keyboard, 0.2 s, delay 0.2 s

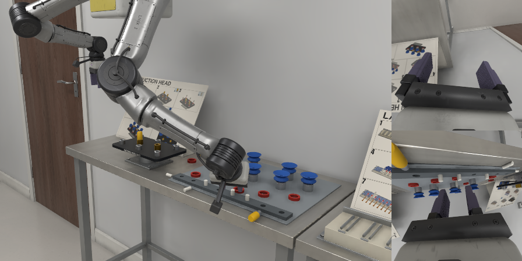R 104 415 985, 18 67 72, -97 -1 24, 36. L -437 257 1745, 0 100 0, -50 0 86, 94. Base. Camera 489, 0 26 97, 100 -1 0

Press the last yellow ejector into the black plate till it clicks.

R> d15 f4 s20 i2 e7 l1
